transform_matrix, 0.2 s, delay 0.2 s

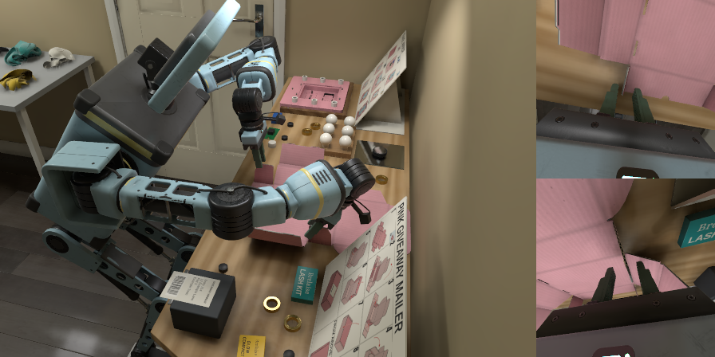R 582 -108 54, -45 3 -89, -7 -100 0, 38. L 394 134 84, 17 -1 -98, -6 -100 0, 26. Base. Camera 627 -961 844, -15 79 -59, 98 19 0
right matrix: 0.889 -0.065 -0.454 0.582 -0.058 -0.998 0.031 -0.108 -0.455 -0.001 -0.891 0.054; gripper: 0.038
left matrix: 0.983 -0.062 0.173 0.394 -0.060 -0.998 -0.015 0.134 0.173 0.004 -0.985 0.084; gripper: 0.026
base: 0.000 0.000 0.000

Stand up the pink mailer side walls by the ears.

right matrix: 0.897 -0.066 -0.437 0.620 -0.061 -0.998 0.025 -0.111 -0.438 0.004 -0.899 0.046; gripper: 0.000
left matrix: 0.976 -0.070 0.205 0.398 -0.068 -0.998 -0.016 0.133 0.206 0.002 -0.979 0.069; gripper: 0.000
